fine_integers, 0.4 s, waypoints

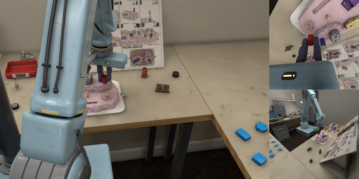R 188 421 109, 0 1 -100, -92 40 0, 17. Camera 134 -321 631, 17 77 -61, 98 -18 4
18766,42102,10872,-17198,26266,88,1685

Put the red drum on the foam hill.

6159,45350,9529,-13547,28343,-36,1303
